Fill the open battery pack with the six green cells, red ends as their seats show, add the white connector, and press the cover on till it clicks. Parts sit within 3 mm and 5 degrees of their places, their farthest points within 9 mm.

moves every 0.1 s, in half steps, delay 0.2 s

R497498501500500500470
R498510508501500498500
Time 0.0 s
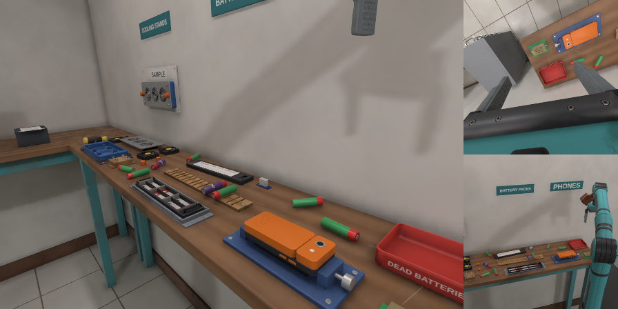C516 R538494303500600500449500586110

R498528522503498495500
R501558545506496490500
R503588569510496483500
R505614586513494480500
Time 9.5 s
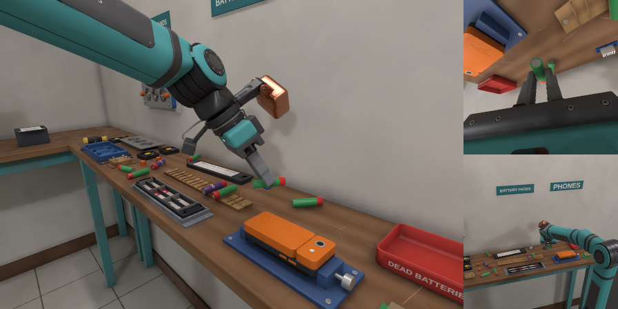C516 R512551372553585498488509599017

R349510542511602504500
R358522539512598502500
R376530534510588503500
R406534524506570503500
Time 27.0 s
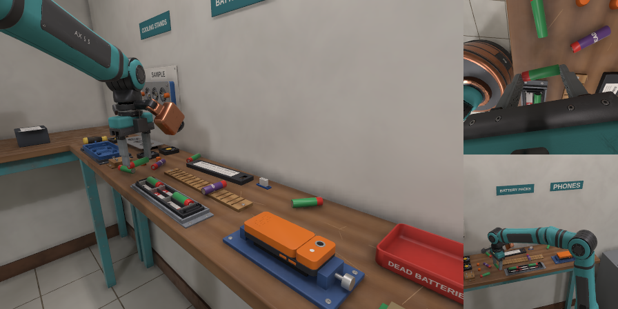C516 R436553424500600500535500594064

R595494363500408500500
R595498361500410498500
R594502363500410498500
R592510366500412498500
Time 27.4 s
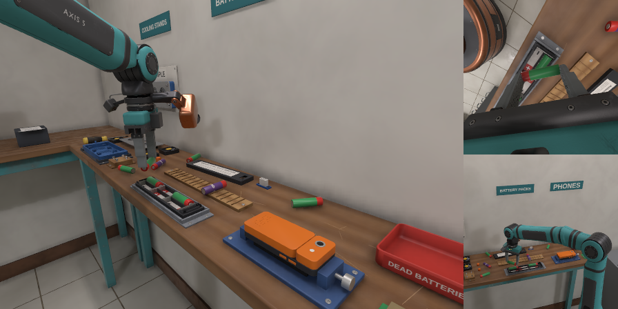C516 R452552402499600500483500599064

R585518376500416498500
R569524400498430499500
R549524428498448499500
R529516459498470499500
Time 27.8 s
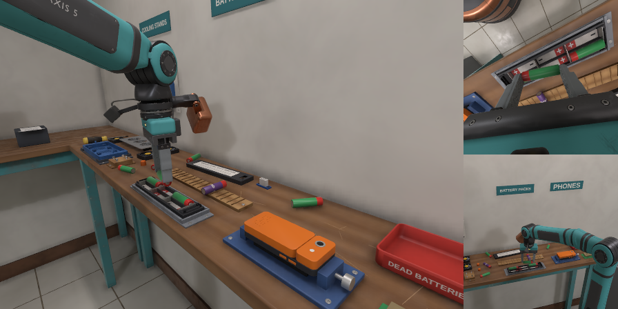C516 R465555383500600500442500581064

hold
R504502493
hold
hold
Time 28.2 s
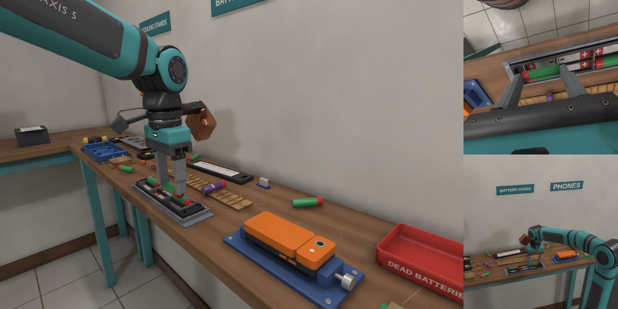C516 R468557379500600500434500576064

hold
R498514499
R498530499503498500500
R498540499
R498538499
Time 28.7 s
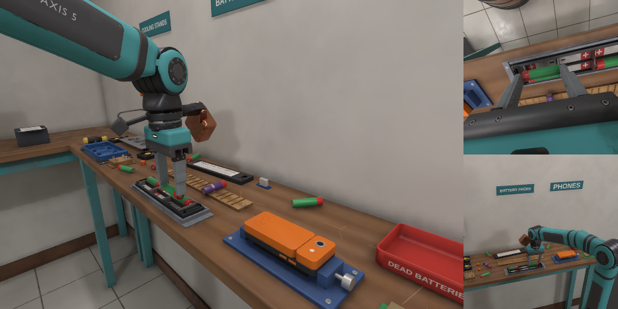C516 R468560379500600500434500575064

R499534499500500500500
R499530499
R499522499
hold
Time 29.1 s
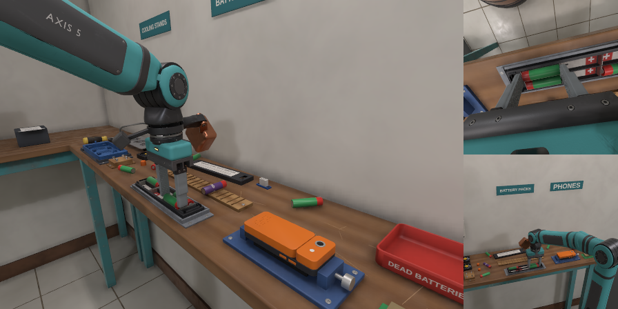C516 R468565380500600501434500575064

R499514499
hold
hold
R499506499
R499498499
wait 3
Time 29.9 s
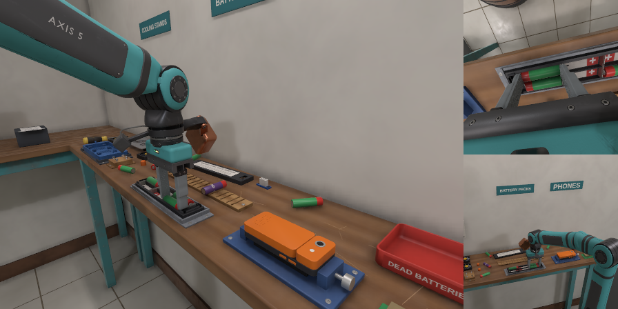C516 R468565380500600500434500575064

R498498499500500500516
hold
hold
hold
R500494497
